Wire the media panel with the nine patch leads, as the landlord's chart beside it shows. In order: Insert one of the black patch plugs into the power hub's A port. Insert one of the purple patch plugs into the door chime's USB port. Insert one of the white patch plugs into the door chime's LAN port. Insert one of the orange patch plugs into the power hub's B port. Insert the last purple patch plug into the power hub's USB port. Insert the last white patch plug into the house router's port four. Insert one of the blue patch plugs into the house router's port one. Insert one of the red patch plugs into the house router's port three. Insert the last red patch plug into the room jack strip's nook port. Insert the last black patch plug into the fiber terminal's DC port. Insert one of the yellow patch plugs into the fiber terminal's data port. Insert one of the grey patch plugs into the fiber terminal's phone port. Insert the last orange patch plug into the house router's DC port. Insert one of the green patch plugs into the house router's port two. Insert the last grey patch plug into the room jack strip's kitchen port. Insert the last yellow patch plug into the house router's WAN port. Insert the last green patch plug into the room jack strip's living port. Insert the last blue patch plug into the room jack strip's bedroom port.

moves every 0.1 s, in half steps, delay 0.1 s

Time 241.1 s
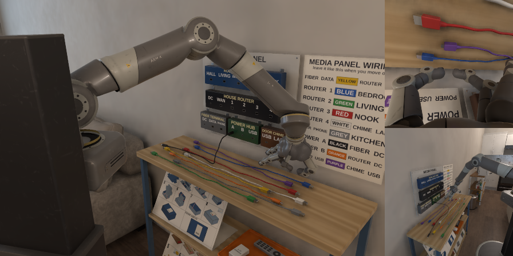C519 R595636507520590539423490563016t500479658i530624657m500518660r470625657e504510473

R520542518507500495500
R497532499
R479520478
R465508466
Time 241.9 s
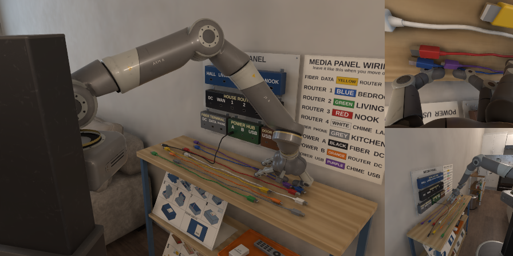C519 R589644501523588543423490563016t500479658i530624657m500518660r470625657e507511468

R483470485501504502500
R495472491499516503500e487468499
R499486496497528503500
R502492499496534501500
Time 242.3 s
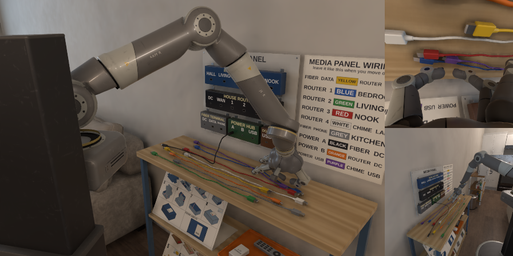C519 R586639497526588540429489569016t500479658i530624657m500518660r470625657e505504466

R501496497496538501500
R501494497498538501500
R502494495496536501500
R502496495496536501500
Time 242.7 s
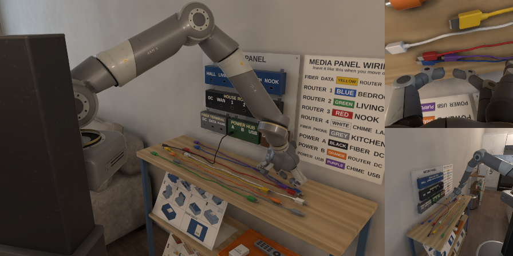C519 R586638497534589530451489587016t500479658i530624657m500518660r470625657e501500471

R499496498497536503500
R500496496497536503500
R503496497496536501500
R501496497496536501500
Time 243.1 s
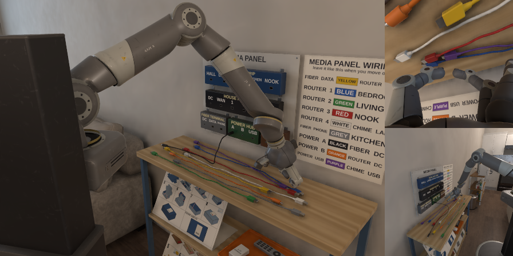C519 R587637495539590518477490597016t500479658i530624657m500518660r470625657e495500480

R501494497497536503500
R501494497499536503500
R501496497499536503500
R501496497497538503500
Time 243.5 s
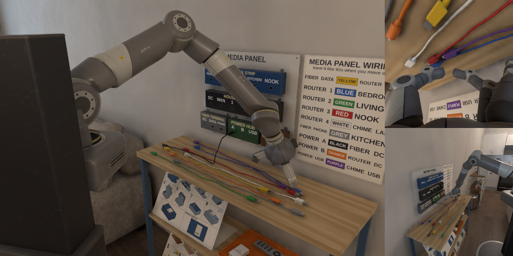C519 R587636494540591506505491599016t500479658i530624657m500518660r470625657e488505493

R501496497497538503500
R501496497499536503500
R502496495499536503500
R502496495499538503500
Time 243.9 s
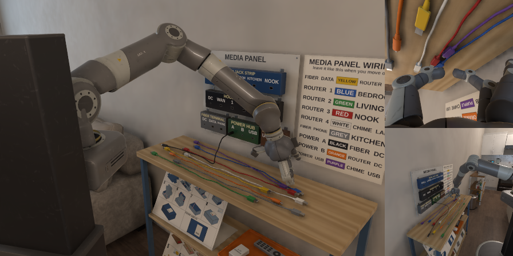C519 R587635493538592494532492594016t500479658i530624657m500518660r470625657e481514503

R500496496499538503500
R501496497501536502500
R503496497501536504500
R503496497501536504500
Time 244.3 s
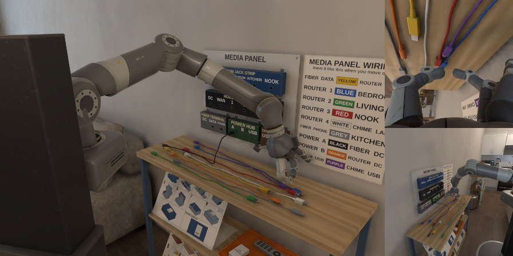C519 R587634492533593484557493582016t500479658i530624657m500518660r470624657e478522508

R502496495499536503500
R501498497501526502500
R499500498501514502500
hold
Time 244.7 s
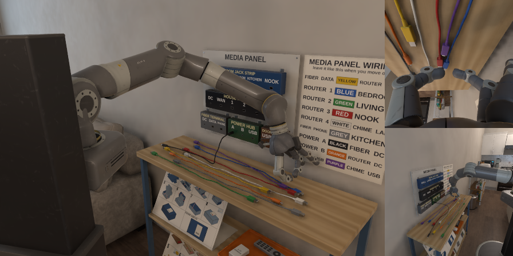C519 R588634491527594478574494567016t500479658i530624657m500518660r470625657e479527508

R500500500500502500500
hold
hold
hold
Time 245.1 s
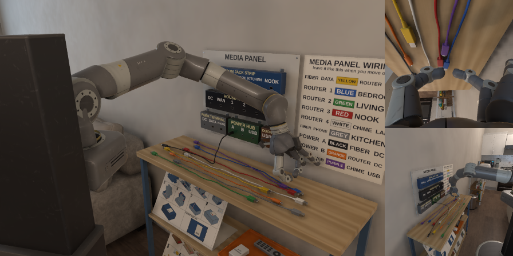C519 R588634491526594477576495565016t500479658i530624657m500518660r470625657e479528508

R500498496500486500500t500494500m500506500
R502498493500472500500
R501500491500466500500
R501500491500466500500e508466486
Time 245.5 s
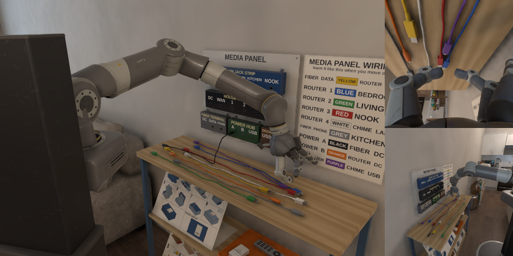C519 R588634491529594481566495575025t500475658i530624657m500523660r470625657e479526508

R503500490500468500500
R503498490500468500500
R502500493500466500500
R502500493502468499500
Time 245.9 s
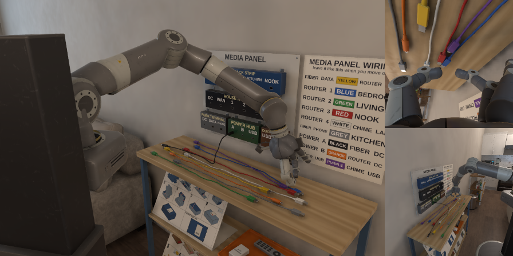C519 R589634489533594489544495590027t500474658i530624657m500524660r470625657e481519504

R502500493502478499500
R500498496500488500500
R500500500500494500500
R500500500500498500500
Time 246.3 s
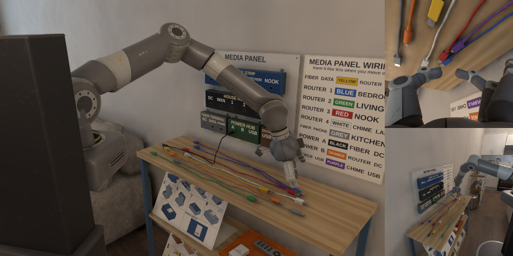C519 R589634488534594494530495595028t500474658i530624657m500524660r470625657e484514501

hold
hold
hold
R500498504500512500500t500506500m500495500
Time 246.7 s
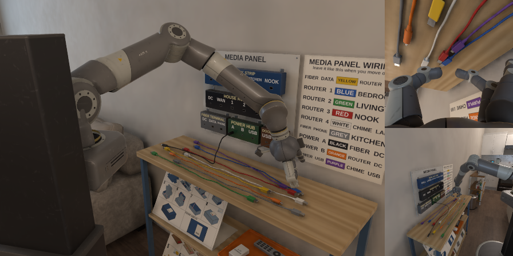C519 R589634488534594495530495595028t500474658i530624657m500524660r470625657e484514500

R498498507500526500500
R497500510500530500500t500501500m500499500
R497500508500530500500t500504498i500497502m500494497r500497502
R498500507500530500500t500501500i500501500m500498500r500500499
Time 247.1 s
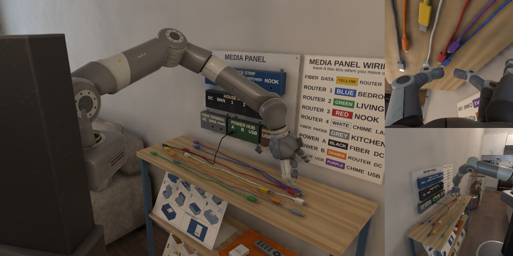C519 R588634489533594489547494588020t500477658i530624657m500520660r470624657e481518504

R497500508500532500500t500503498i500499501m500493497r500498501
R497500508498530501500t500500501i500502499m500501501r500502499
R498500507498530501500r500501500
R498500505500530500500r500501499
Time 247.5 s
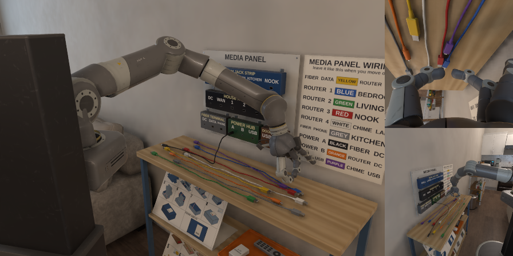C519 R588634490529594481566495575014t500479657i530624657m500516659r470625657e479524507

R498500507500528500500
R498500507500522500500
R499500503500512500500
R498500501500506500500
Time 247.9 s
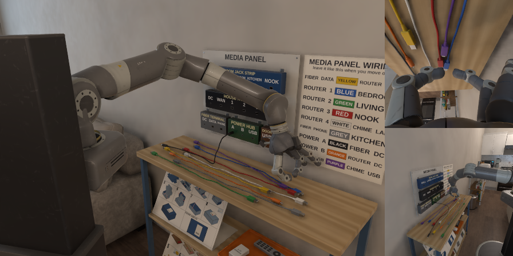C519 R587634492525594476579495561016t500479658i530625657m500518660r470624657e480529508

hold
hold
hold
hold
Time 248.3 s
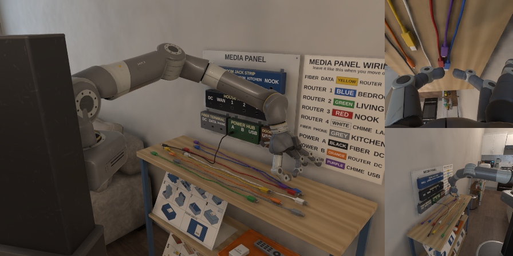C519 R587634492524594475580495559016t500479658i530625657m500518660r470625657e480529508

R501500497500486500500t500493500m500507501
R502500493500470500500
R501498491500466500500m500506500e500468494
R501498491500466500500
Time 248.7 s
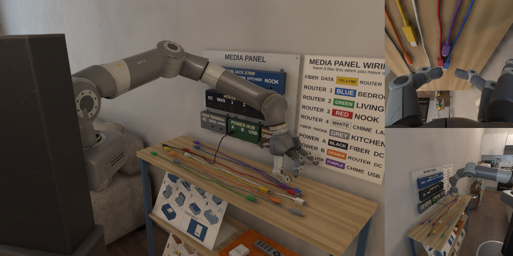C519 R587634491528594479571495570027t500474658i530625657m500524661r470625657e479527508

R501500491500466500500
R502500493500466500500
R503500492500466500500
R501500491500466500500
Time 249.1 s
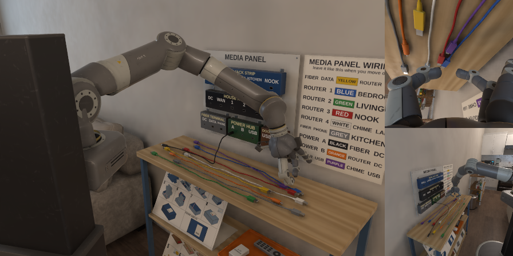C519 R588634490532594487550495586030t500472658i530625657m500526660r470625657e480520506

R501500491502466499500
R502498493502466499500
R502498495500476500500
R501500497500488500500
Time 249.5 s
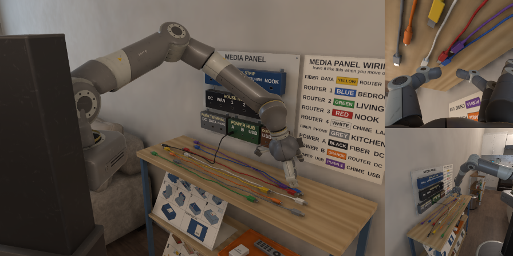C519 R588634488535594496527494596031t500472658i530625657m500526660r470625657e483513501

R499502498500494500500
hold
hold
hold
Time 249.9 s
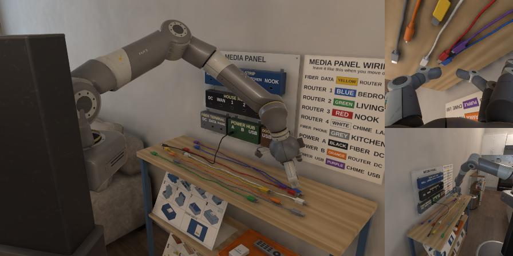C519 R589634488535594497523494597031t500472658i530625657m500526660r470625657e484512499

hold
R509522496500504500500t500501500m500499500
R517546494500506500500
R513550495500506500500
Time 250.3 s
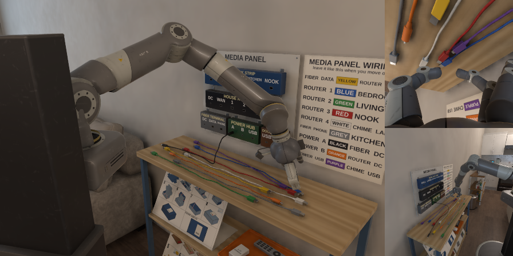C519 R590637487534594496525495597030t500472658i530625657m500525660r470625657e485513499

R507536497500504500500
R502522499
R499518503t500499501
Rt500498502
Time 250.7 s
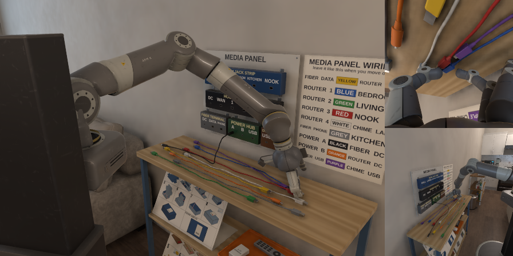C519 R591643486534594495527495596027t500475656i530625657m500525660r470625657e488520499

R500518504t500497503
Rt500497504
R497516503
Rt500497505
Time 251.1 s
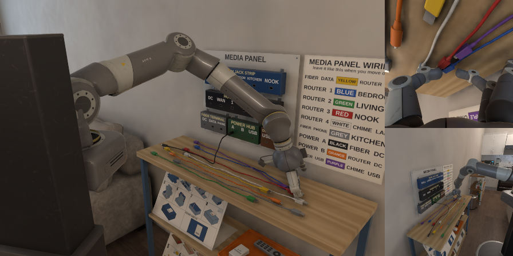C519 R592643486534594495527496596028t500474655i530625657m500525660r470625657e488521499

hold
Rt500496504m500496500
Rt500497503m500495500
Rm500495500
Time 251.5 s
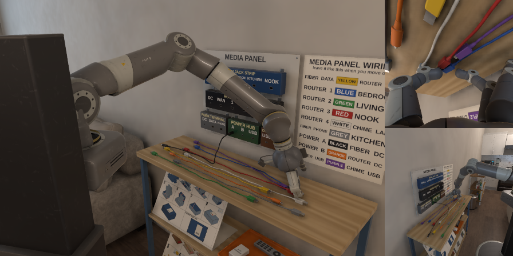C519 R592643486534594495527496596026t500474656i530625657m500523660r470625657e488521499

Rt500498502m500495500
Rm500495500
Rm500495500
Rt500499503m500499499r500499501
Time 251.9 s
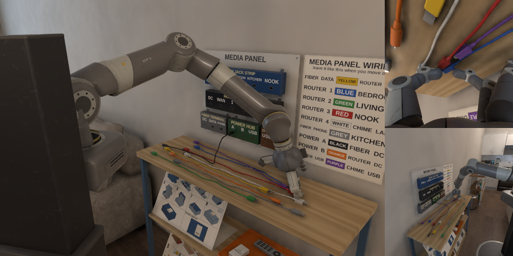C519 R592643486534594495527496596021t500474655i530625657m500518660r470625657e488521499

Rt500501502i500497503m500497498r500496503
Rt500502502i500492507m500496497r500493506
Rt500502502i500492507m500495498r500492506
Rt500502502i500491507r500492506
